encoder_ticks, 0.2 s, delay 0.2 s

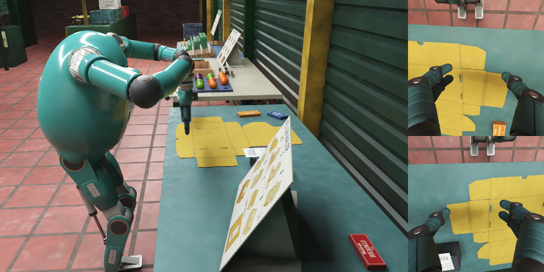R joints 70 69 -52 127 87 -89 -18, 374 -189 923, 1 10 -99, 0 99 10, 90, tips 0 -57 146, 12 50 147, -12 50 147. L joints 61 66 -50 127 80 -87 -20, 372 186 880, 1 -12 -99, 1 99 -12, 90, tips 0 57 146, 12 -51 147, -12 -51 147. Torso joints 463. Base. Camera 348 -1523 1410, 6 92 -37, 100 -7 -1
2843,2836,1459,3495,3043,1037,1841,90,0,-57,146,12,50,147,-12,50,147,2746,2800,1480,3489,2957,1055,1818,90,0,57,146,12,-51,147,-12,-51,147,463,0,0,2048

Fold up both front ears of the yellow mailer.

2789,2819,1433,3493,2974,1088,1835,58,0,-44,143,12,29,130,-12,29,130,2733,2793,1470,3482,2937,1066,1813,60,0,44,144,12,-31,131,-12,-31,131,464,0,0,2048
